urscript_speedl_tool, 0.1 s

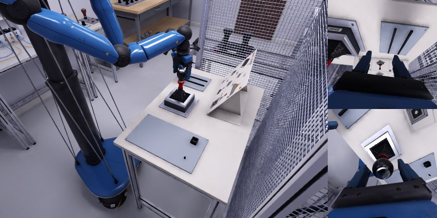R 98 576 898, 0 100 0, 63 0 -78, 84. L 137 659 1112, 42 86 -30, 58 0 82, 60. Base. Camera 786, 0 68 73, 100 0 0

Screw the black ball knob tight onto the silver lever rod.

speedl(in_tool([-0.048, 0.001, -0.032, -0.01, 0.21, 0.00]), a=5) # right
rq_move(26) # right
speedl(in_tool([0.000, 0.000, 0.000, 0.00, 0.00, 0.00]), a=5) # left
rq_move(92) # left
set_base([0.000, 0.000, 0.00])
